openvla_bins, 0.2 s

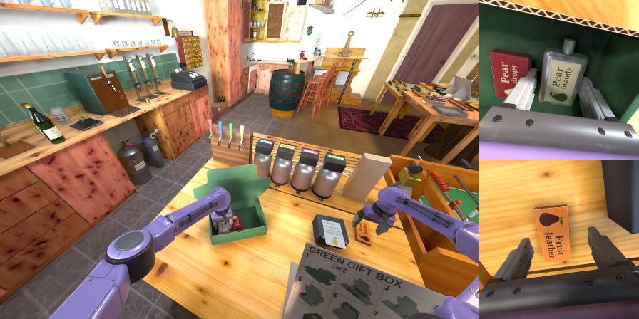R 577 309 728, -1 78 62, -92 -25 30, 85. L -81 321 791, 0 78 63, -98 12 -15, 65. Base. Camera 766, 0 -78 -63

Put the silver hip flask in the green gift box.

129 128 129 129 129 129 231 128 128 128 128 128 128 178 128 128 128
